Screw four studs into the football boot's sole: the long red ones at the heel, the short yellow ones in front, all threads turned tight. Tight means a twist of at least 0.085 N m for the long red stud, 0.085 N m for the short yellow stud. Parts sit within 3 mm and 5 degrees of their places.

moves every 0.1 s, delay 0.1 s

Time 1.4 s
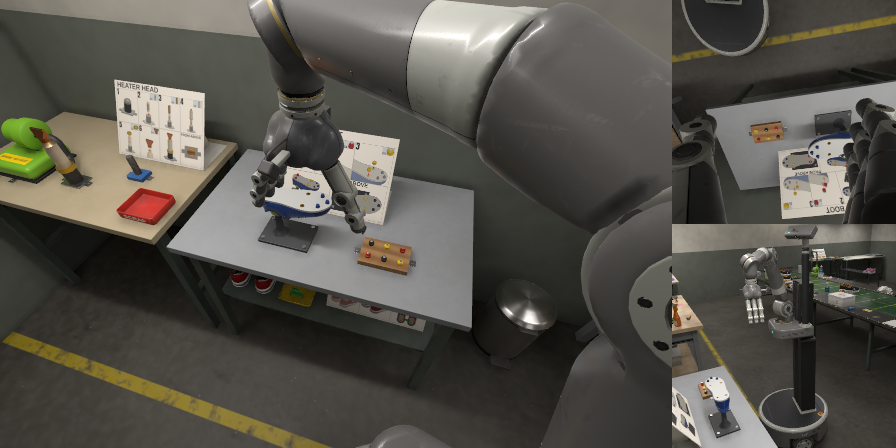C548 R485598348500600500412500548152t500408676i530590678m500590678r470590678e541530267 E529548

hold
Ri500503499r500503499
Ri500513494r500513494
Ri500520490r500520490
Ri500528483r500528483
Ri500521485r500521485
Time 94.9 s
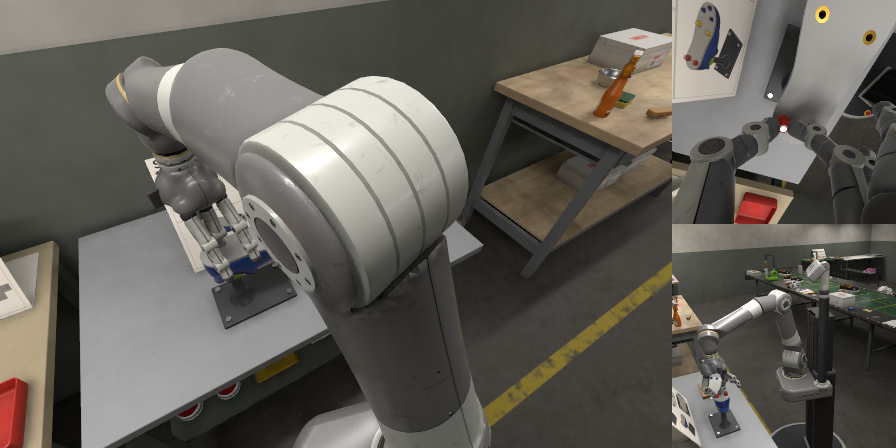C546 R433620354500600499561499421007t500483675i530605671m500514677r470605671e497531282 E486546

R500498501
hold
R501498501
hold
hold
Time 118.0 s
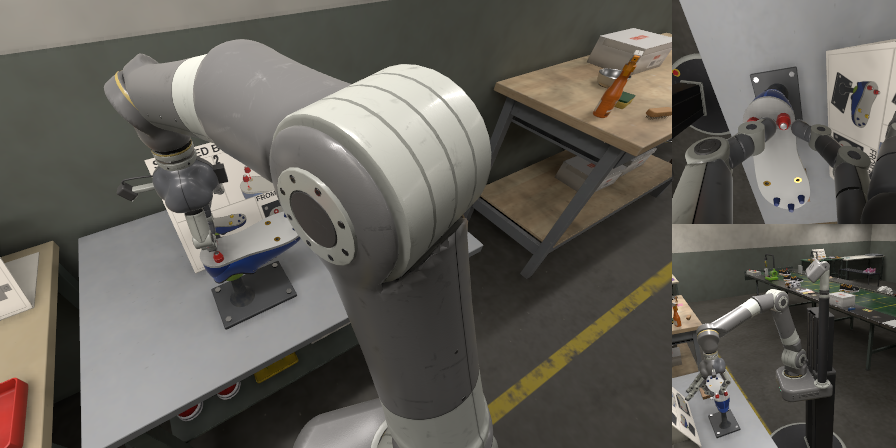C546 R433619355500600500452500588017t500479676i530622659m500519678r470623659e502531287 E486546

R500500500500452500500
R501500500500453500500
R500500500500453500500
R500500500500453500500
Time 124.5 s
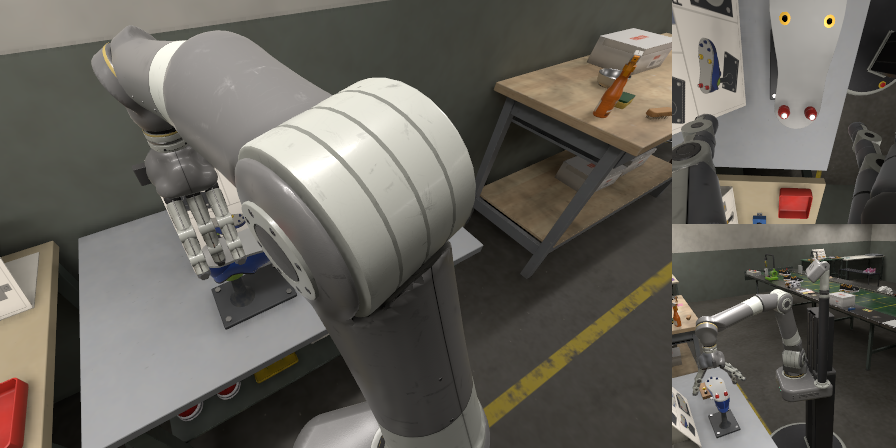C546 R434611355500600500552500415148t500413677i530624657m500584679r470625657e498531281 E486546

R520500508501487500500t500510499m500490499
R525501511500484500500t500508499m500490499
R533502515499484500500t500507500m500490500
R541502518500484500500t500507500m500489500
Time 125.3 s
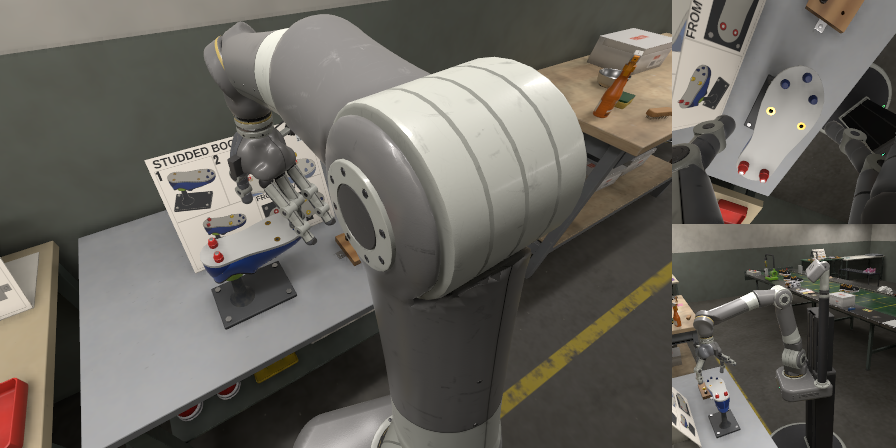C546 R469614370499600500586501450102t500432676i530624657m500557678r470625657e511528282 E486546

R556510525500484499500t500509499m500488498
R555513524500484499500t500509499m500488492
R555515524501484499500t500509500m500488486
R555516524501484500500t500509500m500488485
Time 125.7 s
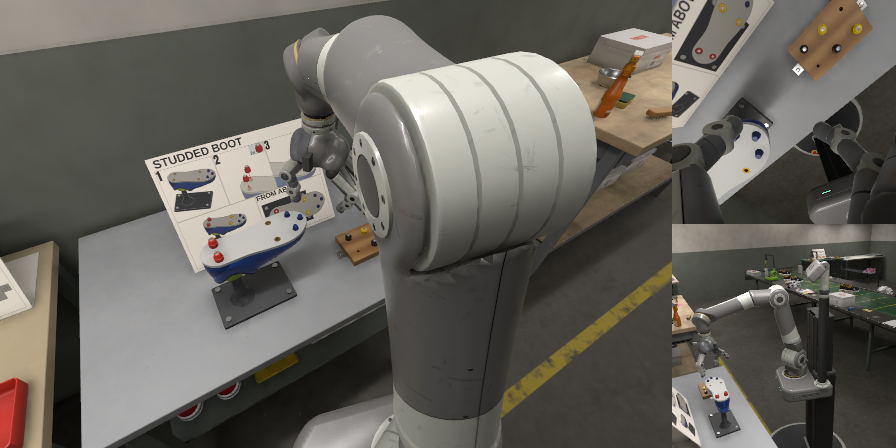C546 R494619381500600500596500473075t500442676i530624657m500540670r470625657e513528287 E486546

R554520524500487500500t500509500m500489490
R552524523500491499500t500511494m500490495e493508524
R549529522t500512489m500491498
R545534521501499500500t500512485
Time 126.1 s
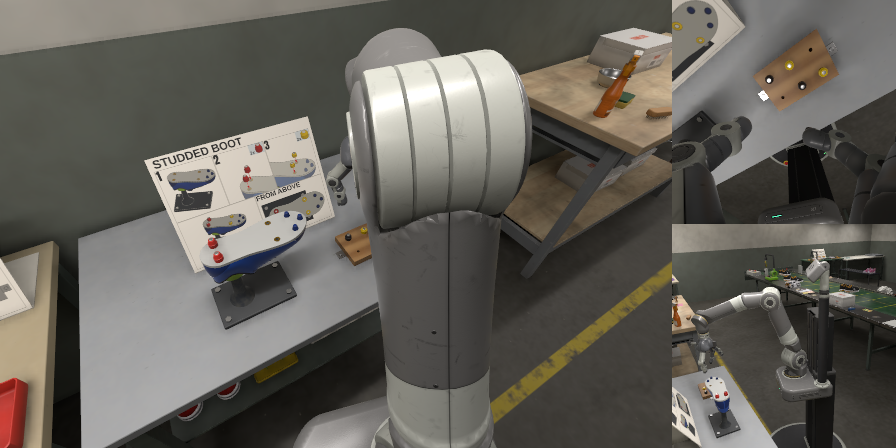C546 R517630392500600499599500488049t500455671i530624657m500527660r470625657e511532298 E486546

R540542518t500513487m500496500
R533547515t500510492
R521542509t500507496
R511534505t500505499
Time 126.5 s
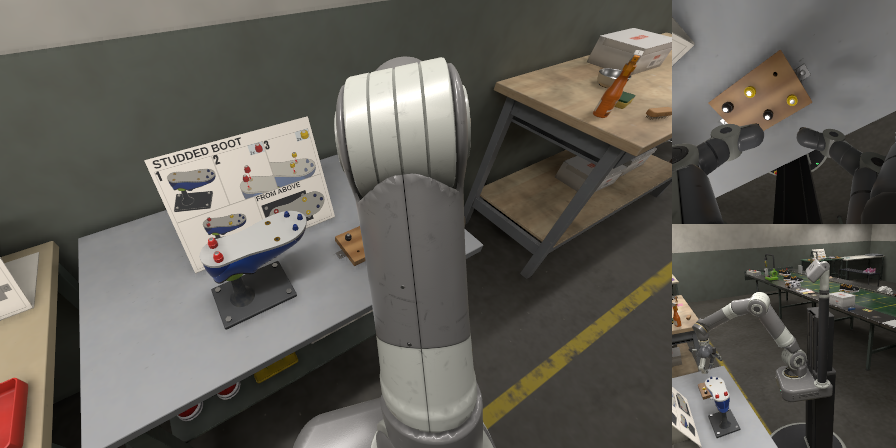C546 R532649398499600499599501488032t500468657i530624657m500524660r470625657e510539312 E486546

R504526502t500505501
R500519500t500505501
R499510500
hold
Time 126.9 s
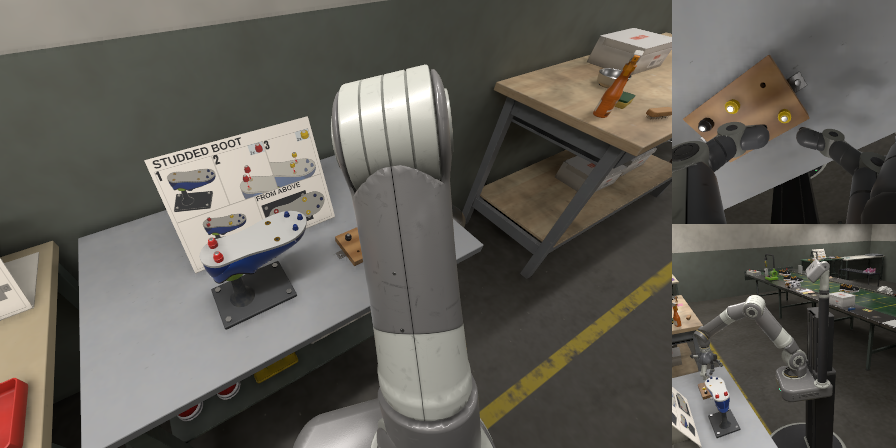C546 R533658399499600500599500488027t500473658i530624657m500523660r470625657e509541316 E486546

hold
hold
R501509499
R502518498
R501520498
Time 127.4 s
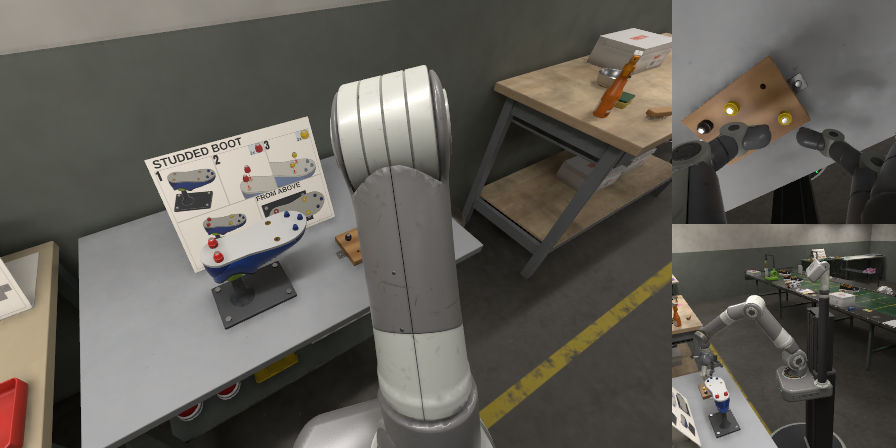C546 R533661398500600500599500488026t500474658i530624657m500523660r470625657e509542318 E486546

R500517500
R500513500
R500508500
R500504499
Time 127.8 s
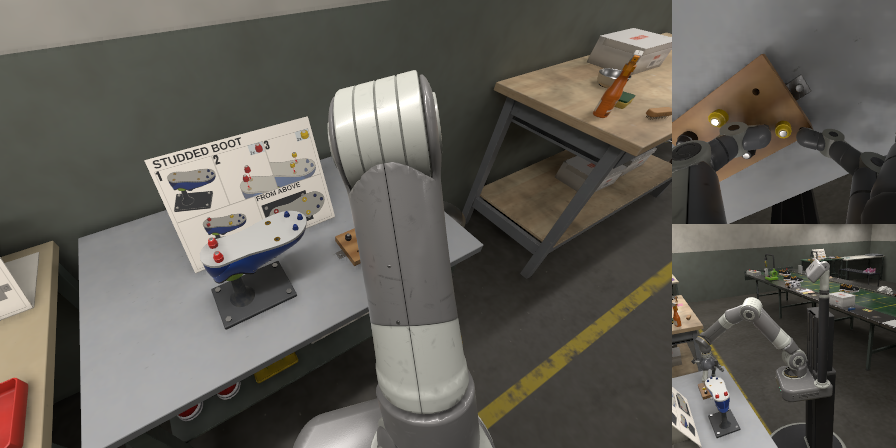C546 R534668398500600500599500488026t500474658i530624657m500523660r470625657e508544320 E486546

R500503500
R500502500
hold
hold
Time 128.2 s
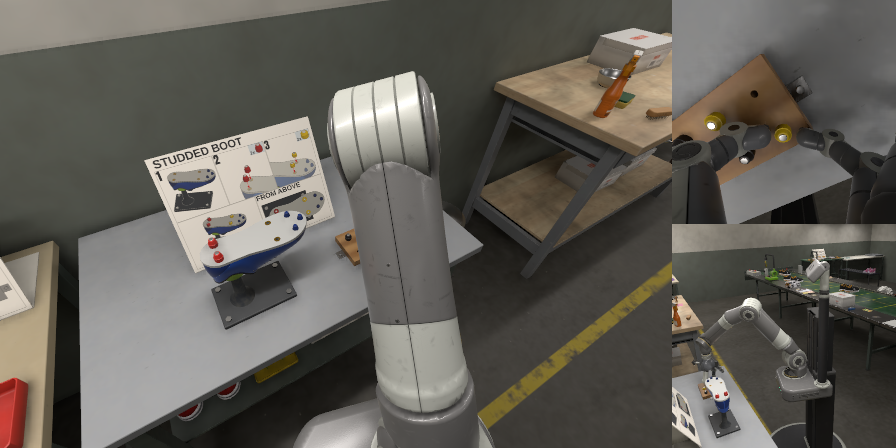C546 R534669398500600500599500488025t500474658i530624657m500523660r470625657e508544321 E486546

R500501500
R500502500t500503500m500496500
Rm500495500
Rt500503500
Rt500504500m500496500
Rm500496500
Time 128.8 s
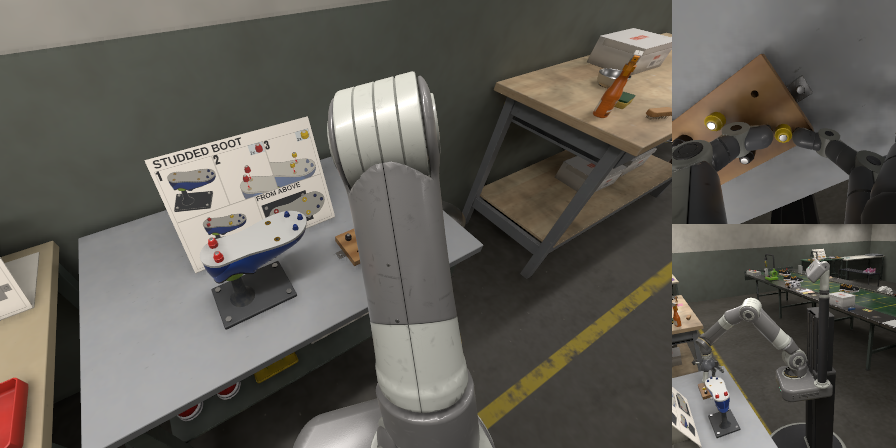C546 R534669398499600500599501488018t500477658i530624657m500518660r470625657e508544321 E486546

Rt500504500m500496500
Rt500499500m500499500r500499501
Rt500501499i500495504m500497498r500495505
Ri500493506m500496498r500493506
Rt500503499i500492506m500495498r500493506
Ri500492506m500496499r500492506
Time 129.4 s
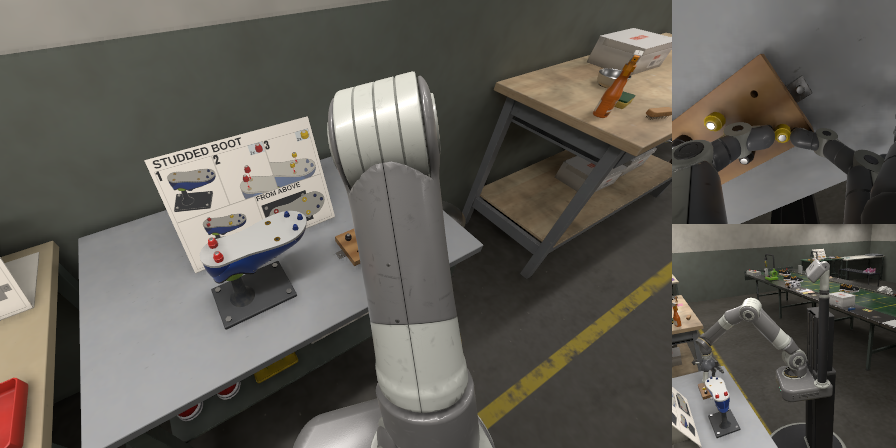C546 R534669398499600500599501488015t500478657i530620661m500516659r470620661e508544321 E486546

Ri500492506r500492506
Ri500492505r500492506
R500501500i500492505r500492505
R500498500i500492505r500495503
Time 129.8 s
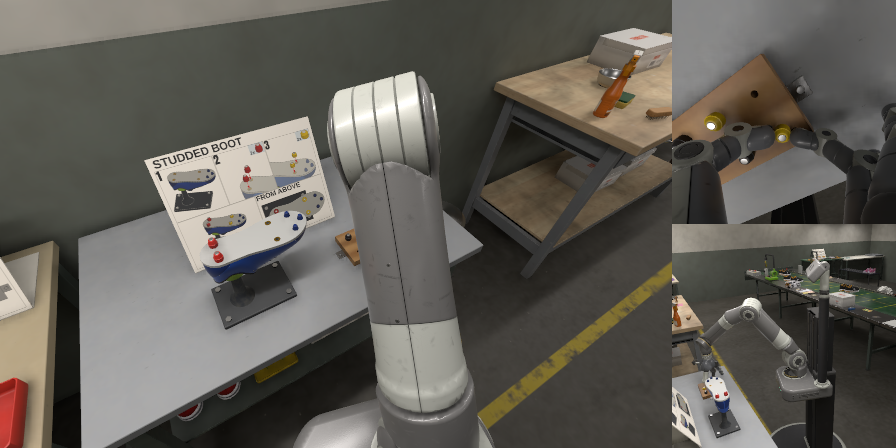C546 R534669398499600500599501488014t500478657i530609668m500516659r470611668e508544321 E486546

R500494500r500498501
R500491500t500502499r500498501
R500488500i500500499
R500482500i500502499m500497499
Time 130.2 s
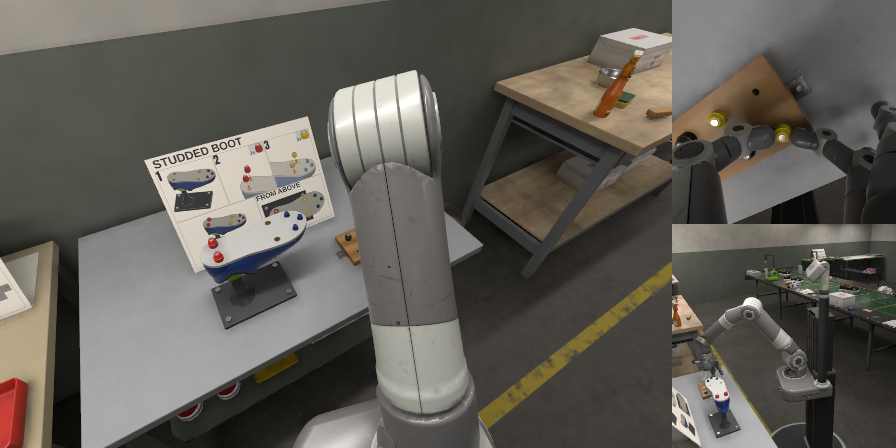C546 R534666398500600500599500488014t500479657i530603672m500516660r470606671e508543319 E486546

R498474499r500500499
R496465498i500502499r500501499
R492457497
R485450495
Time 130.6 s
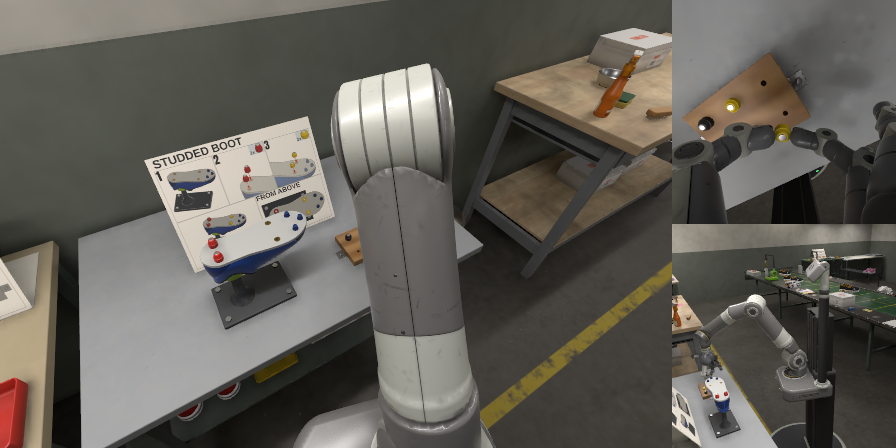C546 R532653398500600501599500488015t500479657i530606671m500517660r470605671e510538311 E486546

R477447492i500502499r500501499
R469449489499503499500
R462454486499506499500
R455460484499509500500
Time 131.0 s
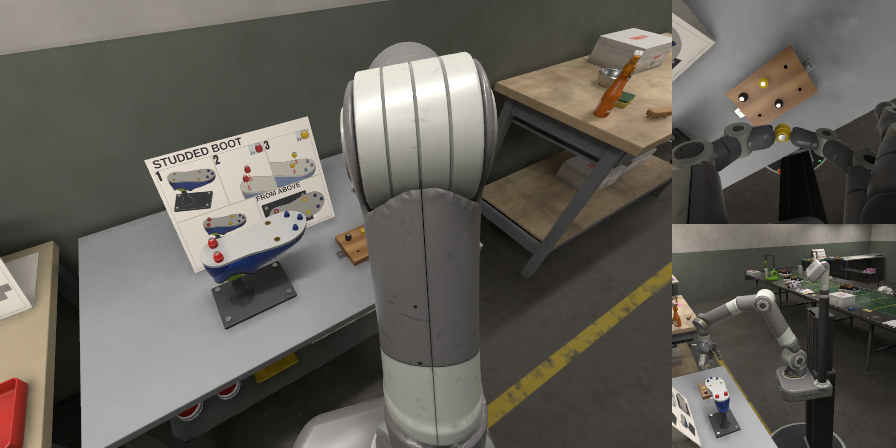C546 R521630393500600501599500484015t500479657i530608670m500517660r470606670e511532297 E486546

R451467482499511500500r500501500
R447473481499511500500
R445478480499511501500
R443484479499511501500
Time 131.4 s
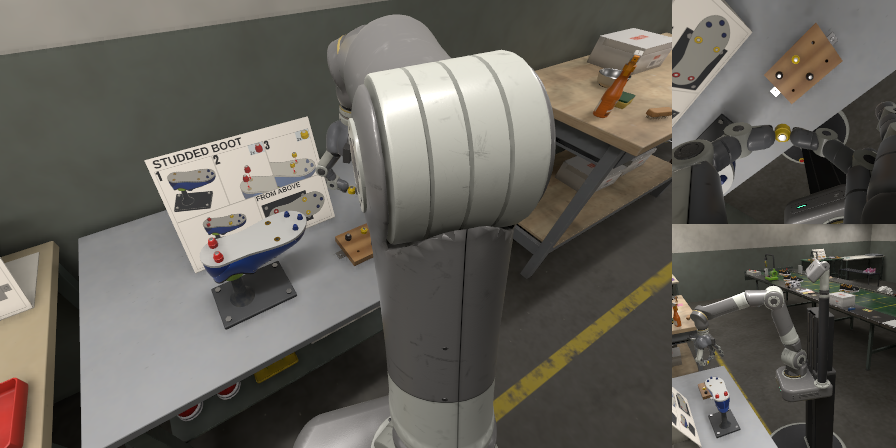C546 R499616385500600501595500468015t500479657i530608670m500517660r470608669e512529288 E486546

R443489478499511500500
R442493478499511500500
R444497479500511500500
R454502483500510501500
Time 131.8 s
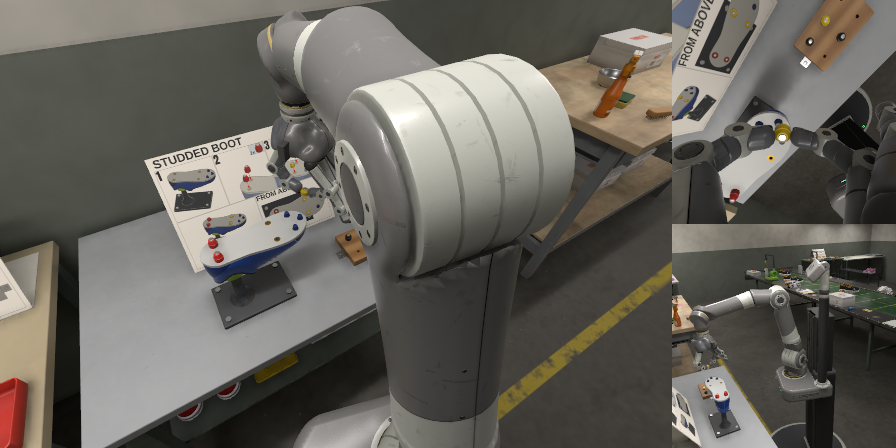C546 R474611376501600500588500452015t500479657i530608670m500517660r470608670e508529284 E486546

R465506487500510501500
R477508492500509501500
R486509495500507501500
R493506497
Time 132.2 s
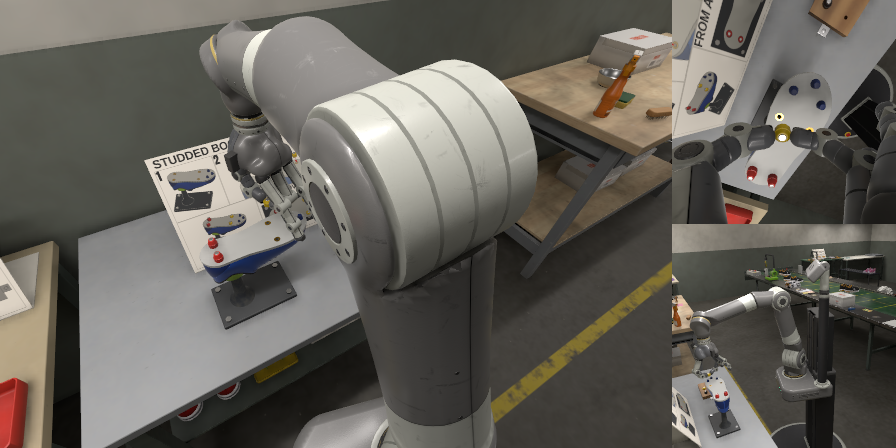C546 R459614371500600501580500440015t500479657i530608670m500517660r470608670e505529284 E486546

hold
hold
hold
R502508501
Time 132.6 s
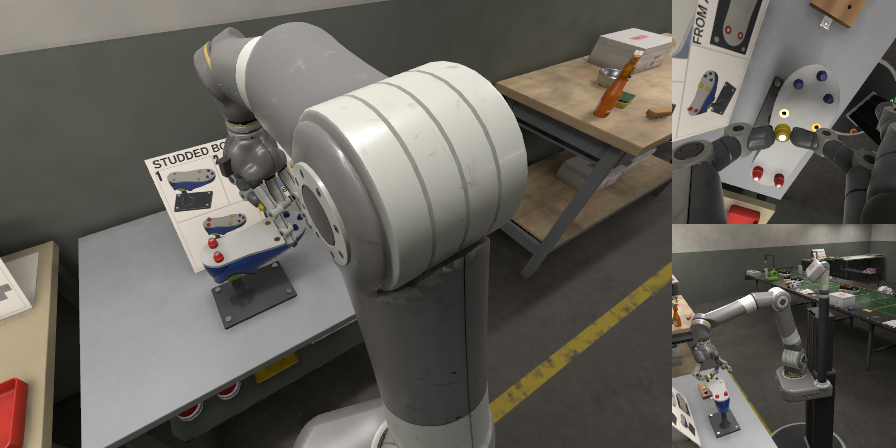C546 R458615370500600501579500438015t500479657i530608670m500517660r470608670e505529284 E486546

R503517501499501500500
R502518501
R501514500500500500500
R501509499
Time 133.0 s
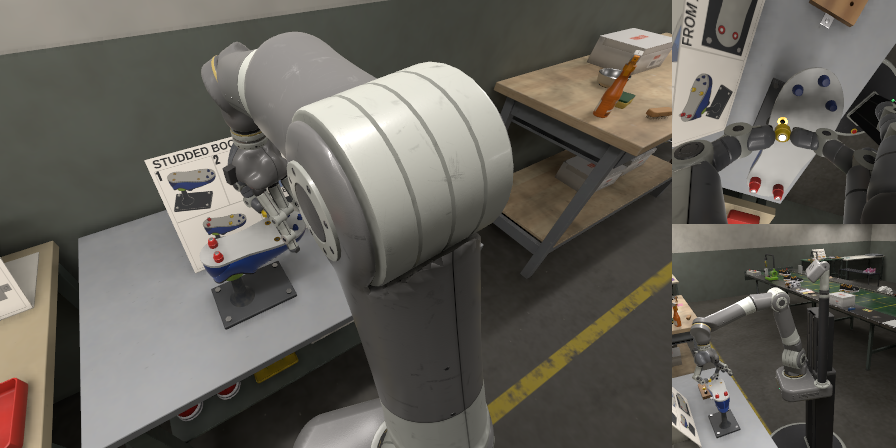C546 R459622370500600499578500438015t500479657i530608670m500517660r470608670e503530285 E486546

R500506500
hold
hold
hold
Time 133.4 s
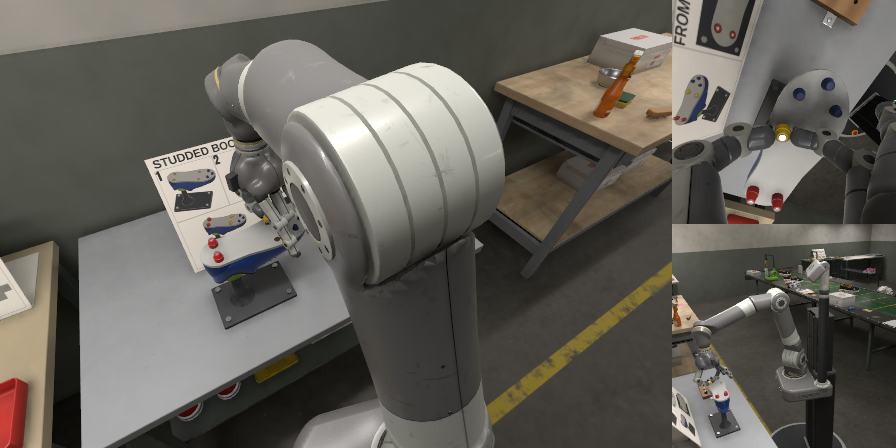C546 R459624371500600500578500438015t500479657i530608670m500517660r470608670e503530286 E486546

R500501499
R500502499
R500503499
R500503500500501500500
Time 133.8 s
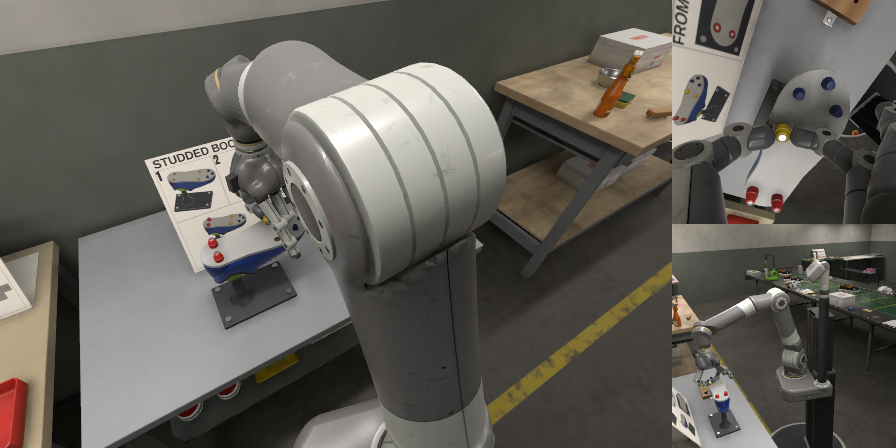C546 R459625370500600500578500438015t500479657i530608670m500517660r470608670e503530285 E486546

R499502500500508500500
R500501499500515500500t500501500m500497498
R500501499500517500500
R500501500500518500500
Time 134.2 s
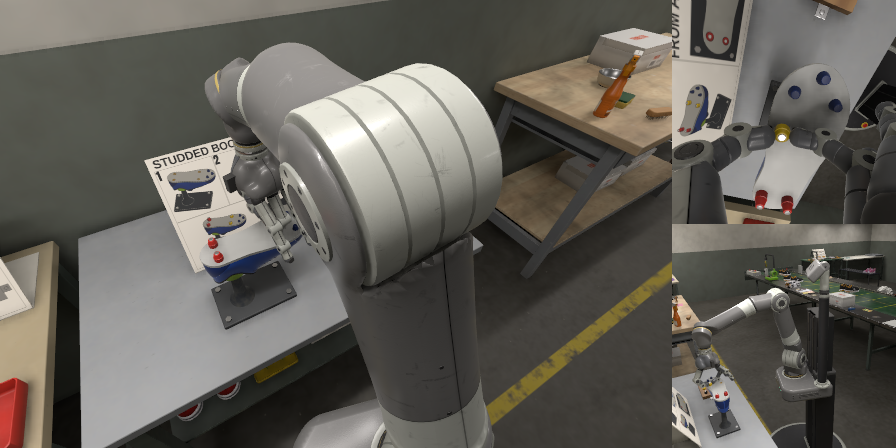C546 R459625370500600500565500424014t500478657i530608670m500516659r470608670e502530285 E486546

R500500500500518500500e495501497
R500500500500516500500
R500498500500510500500
R500496500
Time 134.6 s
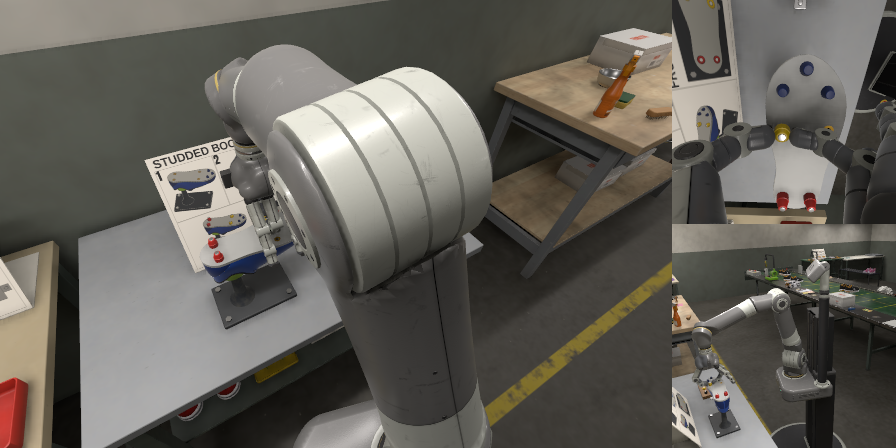C546 R459625370500600500546500411014t500478658i530608670m500516659r470608670e501530284 E486546

hold
R500499500t500502499
Rt500502499m500498500
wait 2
R500499500t500501500m500499500
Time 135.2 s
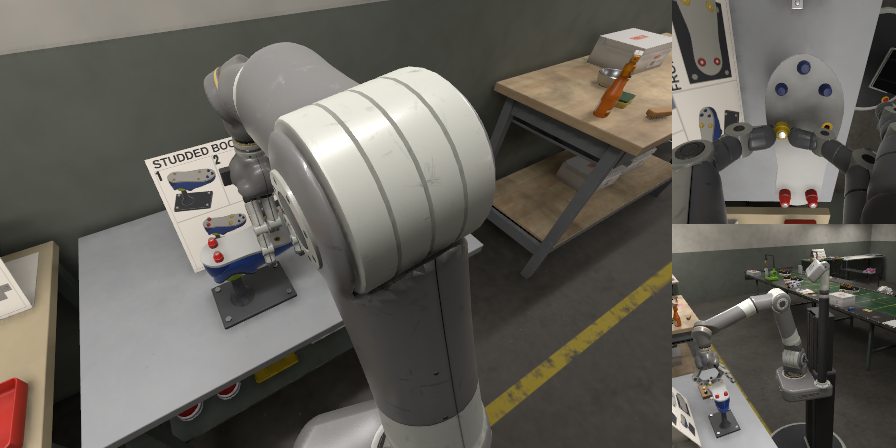C546 R459624370500600500546500411012t500479657i530608670m500515659r470608670e501530284 E486546

R500498500t500499500m500501499
R500497500t500497500m500503499
R500496500t500496500m500504500
R500494500i500507495m500506501r500507495
